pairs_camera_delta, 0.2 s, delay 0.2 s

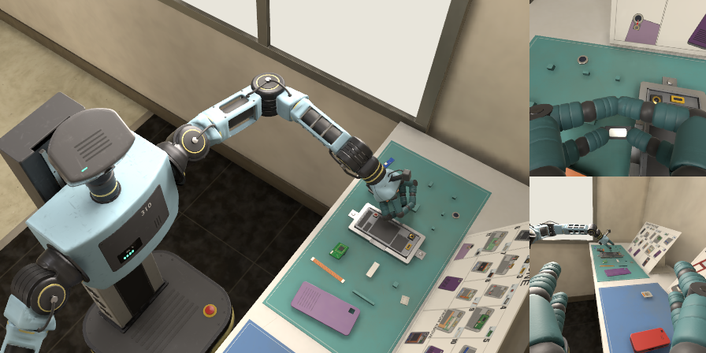R -279 401 950, 79 -47 39, 61 58 -54, 112, tips 19 -66 131, 19 66 131, -19 66 131, -19 -66 131. L 374 85 1439, 71 63 32, -44 75 -50, 0, tips 19 5 106, 19 -5 106, -19 -16 110, -19 17 110. Base. Camera 1290, -3 -57 -82

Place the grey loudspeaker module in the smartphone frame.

R: position x=+0 y=+0 z=+0 rotation rx=-0.1 ry=+0.1 rz=+0.0 | L: position x=-83 y=+32 z=-14 rotation rx=+0.2 ry=+4.6 rz=+7.6 thumb thumb_x=+0 thumb_y=+3 thumb_z=+2 index index_x=+0 index_y=-3 index_z=+1 middle middle_x=+0 middle_y=+4 middle_z=-3 ring ring_x=+0 ring_y=-4 ring_z=-3 | base forward=+0 left=+0 turn_left=+0.0
